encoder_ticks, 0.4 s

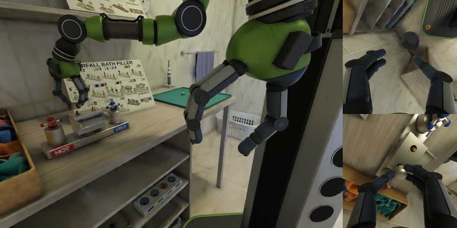R joints -10 13 80 -9 -57 -164, 596 -144 152, -6 1 -100, -100 6 6, 17, tips 0 -17 145, 12 17 146, -12 17 147. L joints 0 -44 136 0 -110 -1, 210 221 202, 37 0 -93, -93 0 -37, 60, tips 0 39 145, 12 -38 146, -12 -38 146. Torso joints 836. Base. Camera 286 413 314, -4 -93 -36, -100 5 -2
1936,2195,2956,1942,1400,181,17,0,-17,145,12,17,146,-12,17,147,2052,1548,3593,2048,799,2041,60,0,39,145,12,-38,146,-12,-38,146,836,0,0,2048

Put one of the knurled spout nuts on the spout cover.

1939,2193,2936,1943,1421,185,3,0,6,134,12,-3,138,-12,-7,137,2051,1548,3593,2048,799,2042,60,0,39,145,12,-39,147,-12,-39,147,836,0,0,2048
